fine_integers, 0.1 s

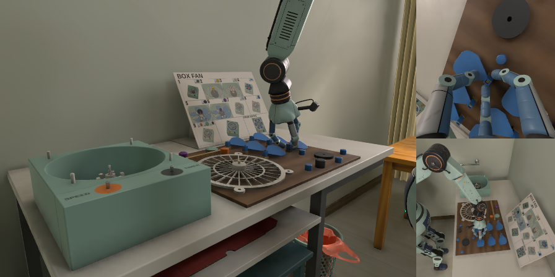R 476 -186 35, -2 -34 -94, 2 94 -34, 26, tips 0 -21 147, 19 10 147, -18 11 147. Base. Camera -43 586 255, 75 -62 -22, -64 -77 -2
47560,-18590,3539,-408,-30804,5478,2632,0,-2105,14651,1856,1025,14656,-1839,1062,14669,0,0,0

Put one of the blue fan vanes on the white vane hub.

47564,-18587,3579,-412,-30811,5481,1956,0,-1605,14651,1456,825,14656,-1439,762,14669,-20,-2,1
